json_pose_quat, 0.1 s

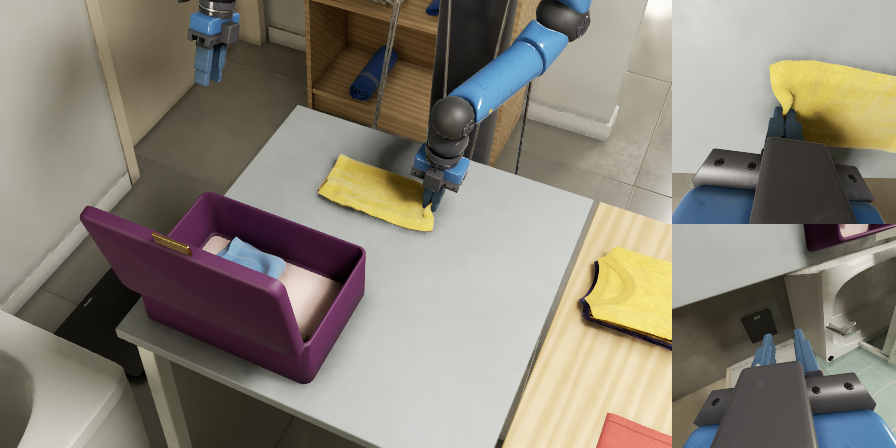R 436 -323 212, 37 0 -93, 93 0 37, 30. L 349 122 18, 1 -9 -100, 7 -99 9, 6. Base. Camera 1448 541 1225, -58 -34 -74, -50 87 0
{"right": {"position": [0.436, -0.323, 0.212], "rotation": [0.134, 0.695, 0.694, 0.135], "gripper": 0.030}, "left": {"position": [0.349, 0.122, 0.018], "rotation": [0.046, 0.998, 0.036, 0.002], "gripper": 0.006}, "base": [0.000, 0.000, 0.000]}

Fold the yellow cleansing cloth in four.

{"left": {"position": [0.348, 0.123, 0.018], "rotation": [0.042, 0.998, 0.036, 0.002], "gripper": 0.004}}
